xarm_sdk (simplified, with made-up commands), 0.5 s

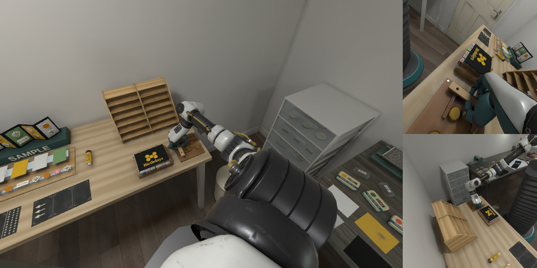R 435 -433 19, 0 0 -100, 47 88 0, 6, tips 18 31 107, 18 60 108, 6 44 72, -10 40 63, -21 39 57. Base. Head -55 48. Camera 37 -70 710, 39 -54 -74, -82 -58 0
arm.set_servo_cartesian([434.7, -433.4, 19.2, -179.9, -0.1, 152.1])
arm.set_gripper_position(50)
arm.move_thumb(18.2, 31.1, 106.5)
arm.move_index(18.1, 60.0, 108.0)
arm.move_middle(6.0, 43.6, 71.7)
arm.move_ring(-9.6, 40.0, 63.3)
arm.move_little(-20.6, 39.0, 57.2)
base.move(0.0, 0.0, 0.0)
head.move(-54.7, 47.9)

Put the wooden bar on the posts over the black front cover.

arm.set_servo_cartesian([447.5, -416.0, 78.7, -179.8, 0.0, 138.3])
arm.set_gripper_position(0)
arm.move_thumb(18.1, 35.8, 104.5)
arm.move_index(19.2, 52.7, 105.0)
arm.move_middle(6.1, 43.6, 66.8)
arm.move_ring(-9.5, 40.1, 58.5)
arm.move_little(-20.5, 39.3, 53.6)
base.move(0.1, 0.2, 0.0)
